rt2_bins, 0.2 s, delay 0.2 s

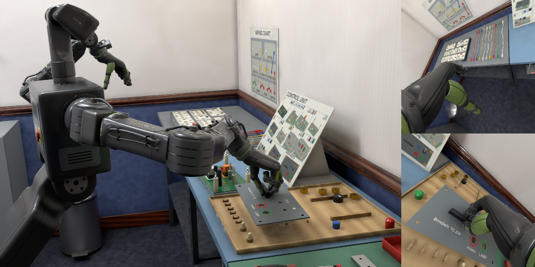R 493 -300 89, 7 -1 -100, 96 -26 7, 5, tips 15 36 124, 23 57 125, 6 56 125, -10 42 56, -22 42 51. L 299 500 322, 0 0 -100, -94 -35 0, 96, tips 15 12 123, 21 -106 124, 4 -106 125, -13 -107 122, -28 -104 102. Base. Camera -176 -1339 579, 40 88 -25, 90 -42 -5

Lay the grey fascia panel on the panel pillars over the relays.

0 134 160 139 129 129 131 255 128 128 128 128 128 128 128 128 128 128 128 128 128 128 128 128 128 128 128 128 128 0 128 128 128 128 128 128 128 128 128 128 128 128 128 128 128 128 128 128
